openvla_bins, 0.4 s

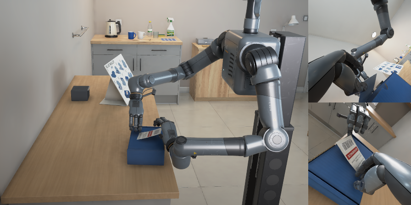R -77 123 1518, -5 93 36, 1 36 -93, 10, tips 16 33 124, 25 60 125, 6 60 124, -14 61 121. L 32 124 1408, -47 6 88, -2 100 -8, 31, tips 16 -23 124, 26 -70 125, 6 -70 124, -15 -70 121. Base. Camera 1519, 3 -94 -34

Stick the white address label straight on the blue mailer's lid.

128 117 126 127 130 129 30 128 128 128 128 128 128 128 128 128 128 128 128 128 128 128 128 128 128 82 128 128 128 128 128 128 128 128 128 128 128 128 128 128 128
